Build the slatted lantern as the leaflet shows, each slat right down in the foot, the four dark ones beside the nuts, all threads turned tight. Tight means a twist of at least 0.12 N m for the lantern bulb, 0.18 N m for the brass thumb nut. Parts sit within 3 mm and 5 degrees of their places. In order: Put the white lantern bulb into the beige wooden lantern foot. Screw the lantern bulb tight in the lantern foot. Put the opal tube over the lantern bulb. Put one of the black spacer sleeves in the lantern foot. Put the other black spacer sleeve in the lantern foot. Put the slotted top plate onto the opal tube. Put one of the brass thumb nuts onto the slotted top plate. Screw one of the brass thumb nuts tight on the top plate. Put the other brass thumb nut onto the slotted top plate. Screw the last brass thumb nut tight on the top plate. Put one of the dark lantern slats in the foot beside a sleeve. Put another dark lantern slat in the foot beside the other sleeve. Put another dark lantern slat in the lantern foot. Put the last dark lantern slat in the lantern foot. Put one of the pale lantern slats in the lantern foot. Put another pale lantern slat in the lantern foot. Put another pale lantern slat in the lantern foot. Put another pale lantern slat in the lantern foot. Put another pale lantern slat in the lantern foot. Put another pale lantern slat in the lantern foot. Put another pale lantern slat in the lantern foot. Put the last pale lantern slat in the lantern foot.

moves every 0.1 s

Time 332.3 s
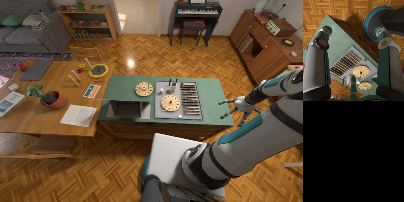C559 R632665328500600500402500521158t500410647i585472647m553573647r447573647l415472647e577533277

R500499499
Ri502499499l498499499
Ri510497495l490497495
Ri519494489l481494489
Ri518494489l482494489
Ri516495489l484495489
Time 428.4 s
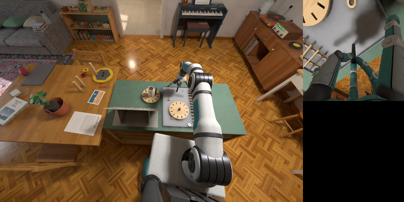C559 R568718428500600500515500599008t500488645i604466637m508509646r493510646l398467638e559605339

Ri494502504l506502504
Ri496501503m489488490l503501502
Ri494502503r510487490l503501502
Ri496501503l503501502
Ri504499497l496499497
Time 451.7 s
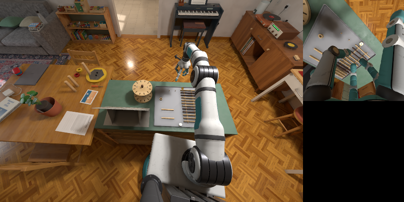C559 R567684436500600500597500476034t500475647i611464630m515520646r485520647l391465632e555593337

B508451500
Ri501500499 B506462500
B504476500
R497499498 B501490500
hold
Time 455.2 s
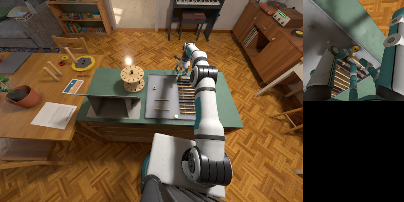C559 R566683435500600500597500476034t500475647i613463629m515520646r485520647l391465632e558592337

hold
hold
hold
hold
R500500499t500501500l497499497
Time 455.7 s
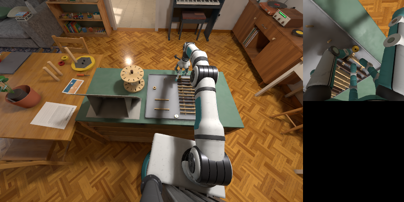C559 R566683435500600500597500476034t500475647i613463629m515520646r485520647l391465632e558592337

R500503500500496500500t500504500m498498501r502497500
R501507501500491500500t500505500m498497501r503496500
R501510502500487500500t500505500m497496500r503496500
R501512503500485500500t500502500r502498500
R501513502500486500500t500506497i499501501m496495497r504495497l498499498
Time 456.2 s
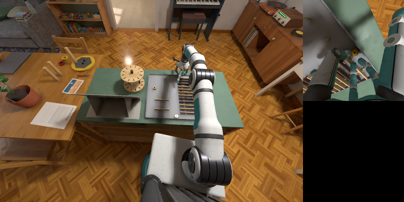C559 R566689437500600500600500497024t500481647i613463629m512516647r488516647l391465632e558598339

R501512501500488500500t500501500i499500500m499499500r501499500l497499497
R501509500500493500500t500503499m498498499r502498499
R501507500500497500500t500507496i496501503m496495497r504495497l499499499
R501505499t500499501i501500499m500500501r500500501l496499496
R501504498t500501500i501500500m500499500r500499500l497499497
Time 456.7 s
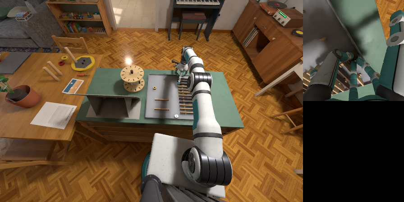C559 R567693438500600499600500506015t500485645i611464630m509513645r491513645l390464632e558605339

R501502498t500503499i498501502m498497499r502497499l500500499
R500502498t500497501i501500499m501501501r499501501l496499496
Rl496499496
Rm502503502r498503502l496499497
Rr498503501l496498496
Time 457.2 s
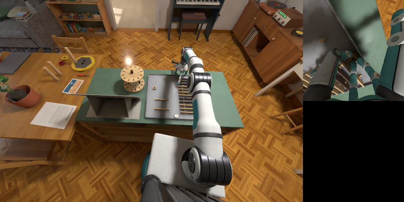C559 R566694438500600500600500506019t500482646i612464629m510514646r490513646l390465632e558605340

Rr498503502
Rr498502501
Rl499500499
Rm501500500
hold
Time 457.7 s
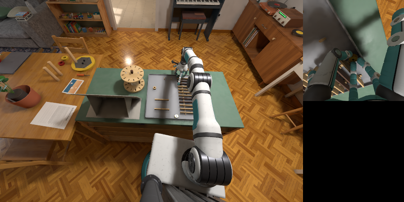C559 R566694438500600500600500506021t500482646i613464629m511515647r489515647l387463629e558605340

hold
R498500499
R495500498501501501500
R492500498501502501500
R491499498500503500500r501500500
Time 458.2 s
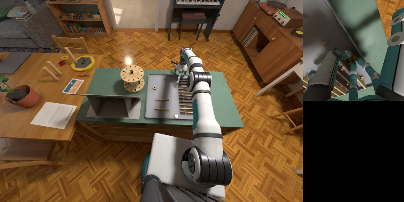C559 R564695438500600500600500504022t500482646i613464629m511515647r488516647l387464629e557604340

R490499499500505500500
R489499499500506500500r501499500
R488499498500507500500
R487499498500509500500m499500500
R487499498500511500500
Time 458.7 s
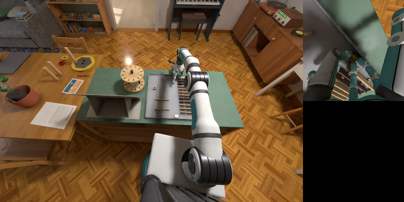C559 R557695438500600500599500490021t500482646i613464629m511515647r489515647l387464629e554604340

R488499497500513500500r500499499
R490499496501515500500
R492499494501517501500r500498499
R493499494500518501500
R495499495500516500500
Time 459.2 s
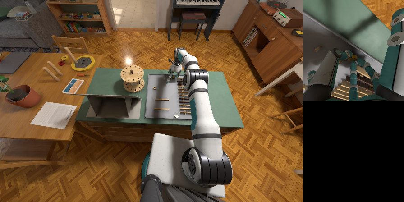C559 R552695436500600500592500461020t500482646i613464629m511515647r490514646l387464629e551599339

R496499496500511500500r500501500
R498498497500506500500
hold
R501499499
hold
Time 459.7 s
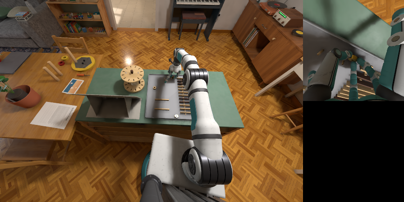C559 R551695436500600500588500453021t500482646i613464629m510515647r490515646l387464629e550598339

hold
Rt500499500m501501500r499501501
R500497499t500496500m503503500r497504501
R500495499t500493500m505506500r495506500
R500492499
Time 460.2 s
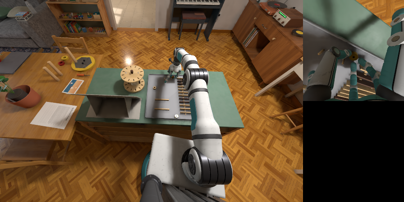C559 R551694436500600500588500453030t500477646i613464629m513518647r487518646l387464629e550598339

R500492499t500496500
R500494499
R500496499
R501497499
hold
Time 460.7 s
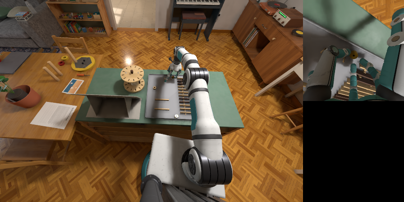C559 R551692436500600500589500453036t500474646i613464629m515521647r485521646l387464629e550597339

hold
hold
R500501499500498500500
R500503499500495500500
R501505499500494500500
R501506499500494500500
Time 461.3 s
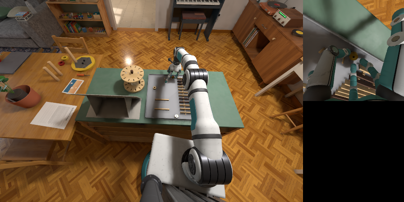C559 R551694436500600500591500460036t500474646i613464629m515521647r485521646l387464629e550599339

R501506499500496501500
R500505499
R501504498
R501503498
hold
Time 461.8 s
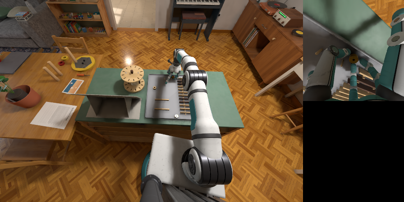C559 R551697436500600500592500462036t500474646i613464629m515521647r485521646l387464629e551601339

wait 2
Rt500503500m498497500r502498500
Rt500505500m497496500r503497500
Rm497496500
Rt500505500m497496500r502496500
Rt500504500m497496500r502496500
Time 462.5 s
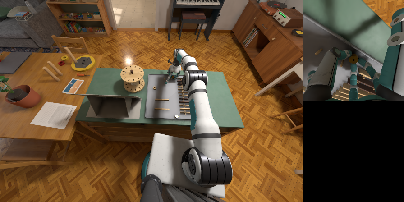C559 R551697436500600500592500462025t500480646i613464629m512517647r488517646l387464629e551601339

Rt500504500m497496500r502496500
Rt500499500m499499499r503496500
Rt500501500m498498499r501500500
Rt500507496i499500501m496494496r503497497l502500501
R500499499t500514493i497501503m493490494r505493495l506502505
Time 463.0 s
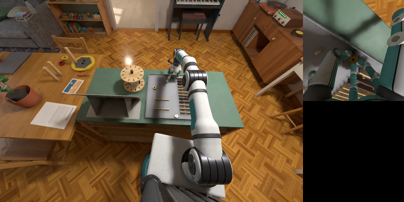C559 R551697436500600500592500462021t500481647i612464629m511515647r489515646l389464630e551601339

Rt500517491i494502505m491487492r508490493l506502505
Rt500515492i494502505r507490494l506502505
R501495498i494502505l506502505
R501490498i494502505l506502505
R500482496i494502504l506502504
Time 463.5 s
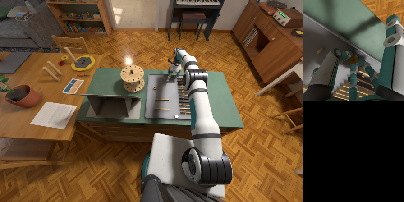C559 R551694436500600500592500462020t500483646i604466636m510515647r489514646l397467638e551600339

R498474492500502500500i494502504l506502504
R495470484501504500500i494502504m493487492l506502504
R492473472500506500500i493502504r508491494l507502504
R489480462500508500500i493502504m492488493l507502504
R487490456500509500500i493502504
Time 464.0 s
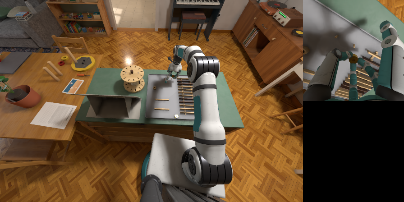C559 R546682423500600501588501452019t500483646i594469642m511514647r489514646l407470643e549577332

R488496458499508500500l504502502
R491499469499506500500i496502502l503501501
R495499482499504500500
R498499491
hold
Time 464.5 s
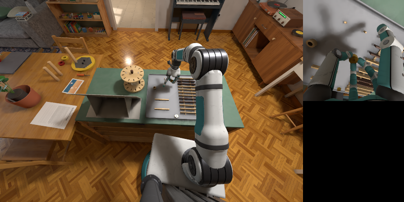C559 R543682412500600500584500445019t500483646i589471645m511514647r489514646l411471645e547564325

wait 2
R501499499
hold
R501499500
Rr509491493
hold
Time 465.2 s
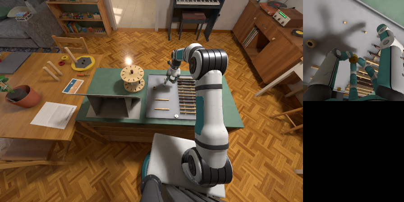C559 R543682412500600500584500445019t500483646i589471645m511514647r489514646l411471645e547565325

hold
R501498499
R501493499e500494501
R501485499e500486501
R500478499e500480500
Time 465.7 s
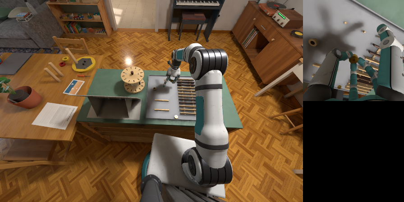C559 R543682412500600500584500445019t500483646i589472645m511514647r490514645l411471645e547566325

R500474498e500478499
R501471499e500476498
R501474499e500478500
R501477499e500479501
R500478499e500479501
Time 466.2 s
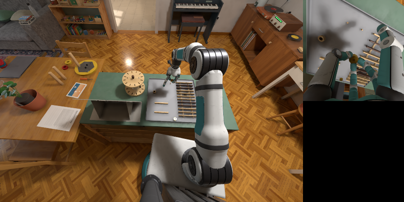C559 R543681412500600500584500445019t500483646i589472645m511514647r490514645l411471645e547565325

R501476499e500478500
R501476498e500478500
R501477498e500479500
R500480499e500481501
R501485499m490489492r508491494e500484503
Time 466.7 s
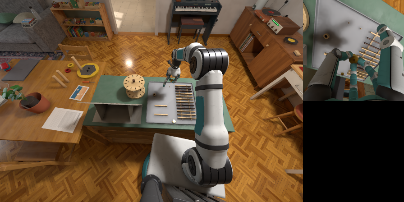C559 R543681412500600500584500445019t500483646i589472645m511514647r490514645l411471645e547565325

R501492499
hold
hold
hold
hold
hold
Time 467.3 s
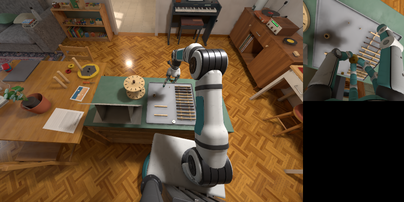C559 R543682412500600500584500445019t500483646i589472645m510515647r489514646l411471645e547565325

B499504500
B498511500
B497521500
B496530500
B494538500
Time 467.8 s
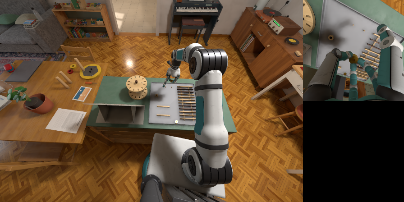C559 R542682412500600500584500445019t500483646i589472645m510515647r489514646l411471645e546565325

B493545500
B492550500
B491553500
B491555500
B491556500
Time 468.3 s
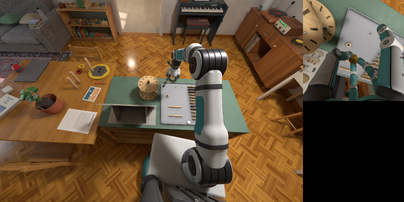C559 R543682412500600500584500445019t500483646i589472645m510515647r489514646l411471645e547565325

B491556500
B491553500
B492548500
B494542500
B495534500
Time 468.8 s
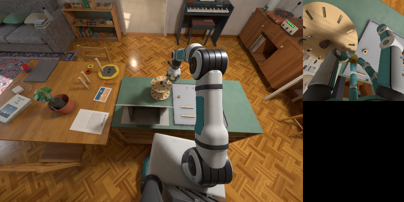C559 R544682412500600500584500445019t500483646i589472645m510515647r489514646l411471645e548565325

B496526500
B497517500
B498508500
hold
hold
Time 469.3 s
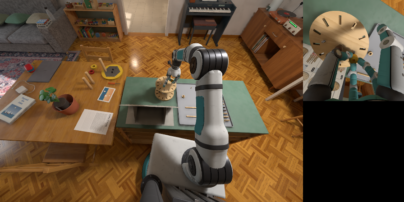C559 R544682412500600500584500445019t500483646i589472645m510515647r489514646l411471645e548565325

hold
hold
hold
hold
hold
hold
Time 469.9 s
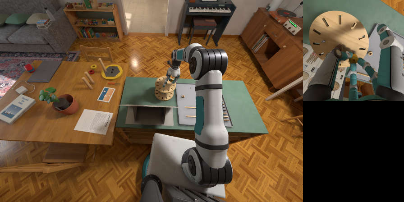C559 R543682412500600500584500445019t500483646i589472645m510515647r489514646l411471645e547565325

R501501499
R501503499
R501504499
R501504499t500513493m491488492r509492494
R501504498
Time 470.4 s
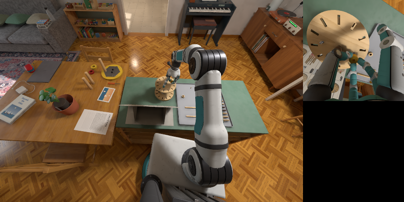C559 R543684412500600500584500445019t500483646i589472645m510515647r489514646l411471645e547566326

R501504498
R501504499
R501505499
R501505499
R501504499
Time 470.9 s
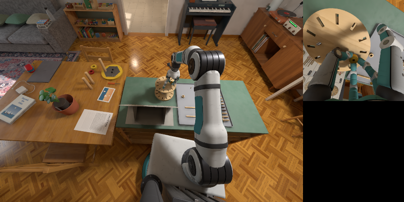C559 R543688412500600500584500445019t500483646i589472645m511514647r490514646l411471645e547567327

R501503499501500500500
R501504499
R500504498
R500504498
R501503498
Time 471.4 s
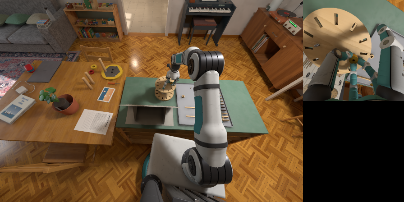C559 R543690412500600501584500445019t500483646i589472645m511514646r490514646l411471645e547568328

R501499499
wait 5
R501499498t500511494m493491494r507493495
Rt500504498m497496498r503497498
Rt500499500m500501500r500501500
R501498499
R501495499m500501500r500501500
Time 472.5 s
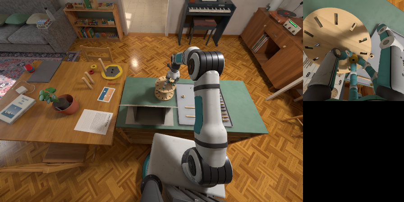C559 R543689412500600500584500445023t500481647i589472645m512516647r489515646l411471645e547568328

R500490499499497500500t500500499m500501500r499501500
R500487499499483500500t500498500i502499499m502502500r498502500l498500499
R501487499500471500500t500496500m503504500r497503500
R501492499500478500500i511496494r498503500l489497494
Rt500497500i516495490l487495492
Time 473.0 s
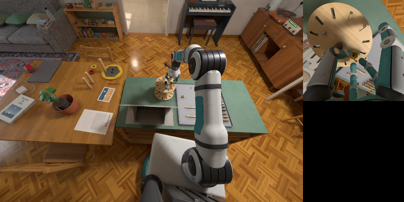C559 R543684412500600499596499473030t500477646i595469642m514519647r486518646l405470642e547566326

Ri515495490l484494489
Rt500499500i513496491l487495490
R501498499501496501500t500502500i509497492m498498499l489497492
R501498499501478501500t500505500m496495499r502497500
R501499499500459500500
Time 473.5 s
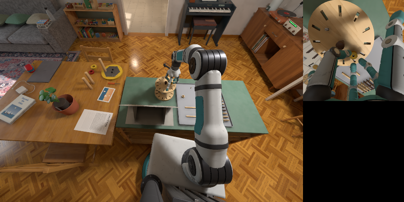C559 R543684412500600500600500495027t500479646i610465632m512517646r487518646l387464629e547566326

R500499499500449500500t500505500m497496500
R500499499500447500500t500505500m497496500r503497500
R501499498500447500500t500505500r502497500
R501499498500447500500t500505500m497496500r502497500
R501499499500447500500t500505500m497496500r502497500
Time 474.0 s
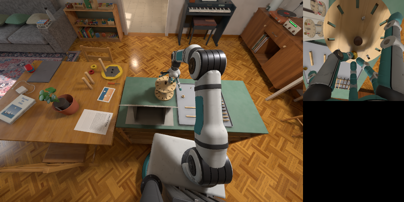C559 R543684412500600500559500581014t500486647i609465633m509512647r490514646l387464629e547566326

R501499499500448500500t500504500m497496500r503497500
R501499499500448501500r503497500
R501499499500447501500r503496500
R501499499500447500500r500499500
R501499498500447500500t500504498i503499497m497497498r502497498l501500501
